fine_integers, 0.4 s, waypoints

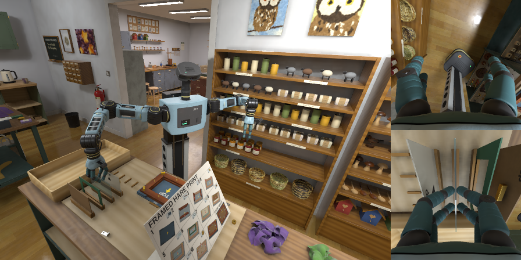R 216 -614 134, 1 0 -100, 43 -90 0, 2, tips 19 -9 131, 19 9 131, -19 10 131, -19 -10 131. L 318 368 216, 0 0 -100, 67 -74 0, 112, tips 19 66 131, 19 -66 131, -19 -66 131, -19 66 131. Base. Camera 1117 -620 787, -75 50 -42, 54 84 4
21648,-61405,13408,30607,6946,76,229,1858,-949,13109,1857,900,13140,-1857,995,13124,-1857,-1012,13110,31782,36815,21577,29309,11285,-30,11170,1857,6611,13104,1857,-6613,13101,-1857,-6612,13102,-1857,6614,13101,0,0,0

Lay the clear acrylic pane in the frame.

21639,-61380,14690,30607,6946,76,0,1858,-80,12869,1857,-421,12620,-1857,-289,12670,-1857,177,12653,31772,36819,21578,29305,11283,-35,11170,1857,6612,13103,1857,-6613,13102,-1857,-6612,13102,-1857,6616,13100,2,-2,0
